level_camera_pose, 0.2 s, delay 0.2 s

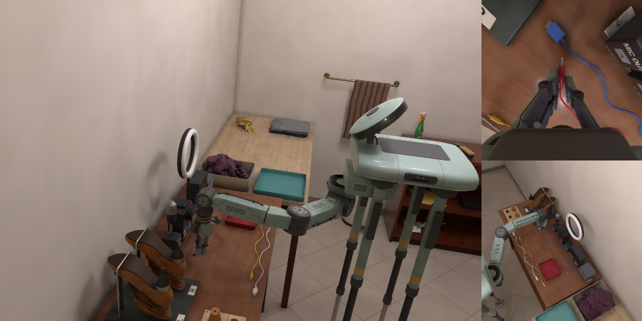R -89 1058 1382, -6 100 -5, -58 0 81, 11. Base. Camera 1921, 3 42 91, 100 -8 0
R478764596494600495442500581011 B500500500

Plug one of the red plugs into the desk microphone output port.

R476763602492600499491500600000
